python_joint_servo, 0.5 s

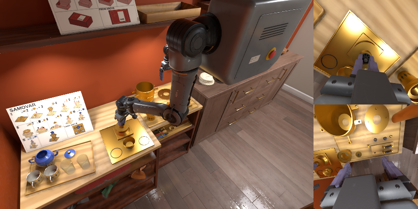R joints 16 -9 -29 88 0 -106 30, 464 1 1092, 0 0 -100, 0 -100 0, 94. L joints -4 -4 26 81 4 -65 -2, 388 413 885, 18 10 -98, 47 -88 0, 21. Torso joints 703. Base. Camera -360 598 1732, 63 -39 -67, -51 -86 3
right.servo_j([0.275, -0.157, -0.506, 1.529, -0.001, -1.844, 0.528])
right.gripper.move(0.094)
left.servo_j([-0.070, -0.062, 0.452, 1.421, 0.076, -1.128, -0.039])
left.gripper.move(0.021)
torso.move(0.703)
base.move(0.000, 0.000, 0.000)

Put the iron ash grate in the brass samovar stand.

left.servo_j([-0.080, -0.059, 0.437, 1.487, 0.087, -1.189, -0.040])
